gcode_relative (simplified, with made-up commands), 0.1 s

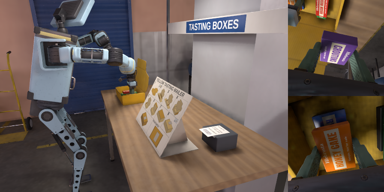R 510 -68 849, -1 0 -100, 1 100 0, 57. L 442 120 1093, 48 0 -88, 0 100 -1, 53. Base. Camera 178 -1508 1326, 27 91 -31, 95 -30 -4

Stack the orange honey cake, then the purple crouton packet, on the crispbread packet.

T1 G91 G1 X-0.4 Y0.0 Z-3.4 A0.0 B0.0 C0.0 S46.0
T2 G91 G1 X0.0 Y0.0 Z0.0 A0.0 B0.0 C0.0 S45.3
